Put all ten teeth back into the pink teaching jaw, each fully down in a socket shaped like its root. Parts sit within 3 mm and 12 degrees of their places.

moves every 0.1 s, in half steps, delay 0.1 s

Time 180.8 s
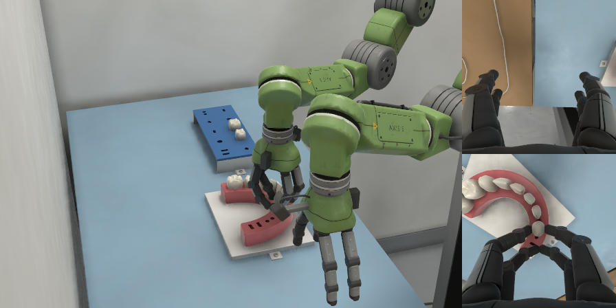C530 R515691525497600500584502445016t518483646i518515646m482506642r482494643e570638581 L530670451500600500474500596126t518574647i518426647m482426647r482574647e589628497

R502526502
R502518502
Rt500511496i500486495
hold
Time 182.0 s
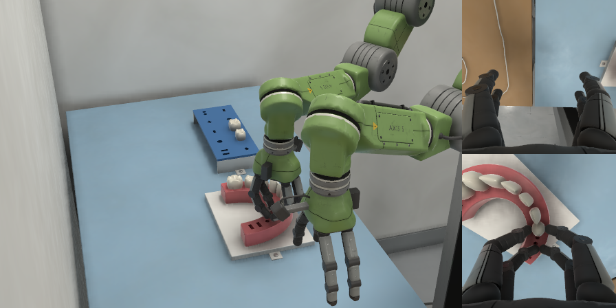C530 R515696525497600500584502445020t518481646i518517646m482508643r482492643e570639581 L530670451500600500474500596126t518574647i518426647m482426647r482574647e589628497

Rt500494500i500506500m500509501r500492501
R500496502t500498500i500502500m500507502r500493502
R500478502t500495500i500505500m500512502r500488502
R500458504498498500500t500498500i500504500m500510502r500490502
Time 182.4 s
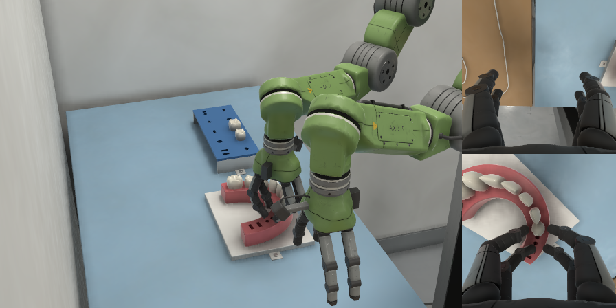C530 R515694525497600499584502445028t518477646i518521647m482516645r482484645e570639581 L530670451500600500474500596126t518574647i518426647m482426647r482574647e589628497

R498446520500492500500m500508502r500492502
R494446541500484500500r500495501
R490462572500476498500m500502501
R484482598502472498500
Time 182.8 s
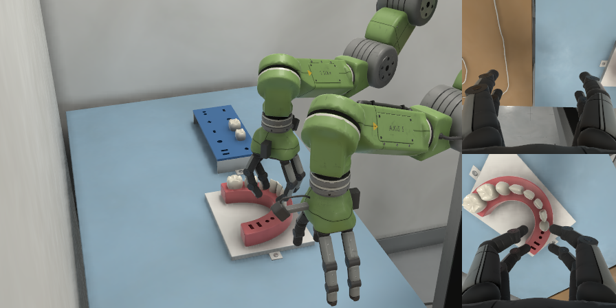C530 R513684533497600498589502455034t518475646i518525647m482524647r482476646e571638586 L530670451500600500474500596126t518574647i518426647m482426647r482574647e589628497

R482494611502470498500m500501500
R480498613502470500500
R480500611502470500500
R480502611502470500500
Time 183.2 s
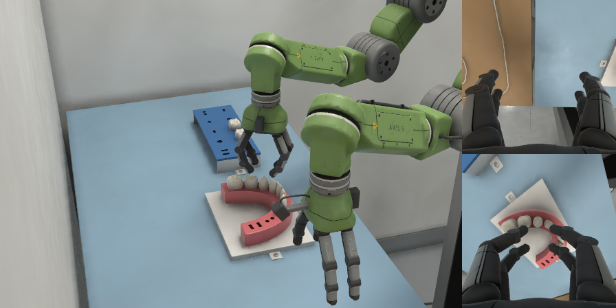C530 R509683556498600498597502475034t518475646i518525647m482525647r482475646e575639596 L530670452500600500474500596126t518574647i518426647m482426647r482574647e589628497

R482502613502470498500
R482500613504470500500
R480500613504470500500
R480500615502470500500
